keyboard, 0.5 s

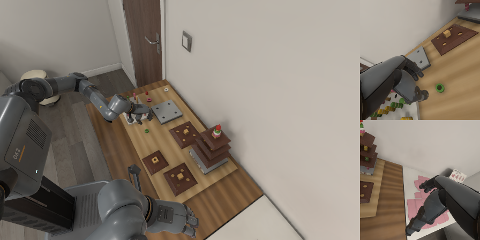R 6 570 104, 0 100 -1, 100 0 -6, 96, tips 17 -13 122, 29 106 123, 6 107 125, -18 107 121. L -159 790 641, 2 100 3, -77 3 -63, 37, tips 17 -19 123, 26 -73 125, 6 -73 124, -13 -40 66. Base. Camera 1664, 4 77 64, 100 -5 0

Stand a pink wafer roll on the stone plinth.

L> a20 r37 w67 k1 q9 x1 thumb 0 -1 0
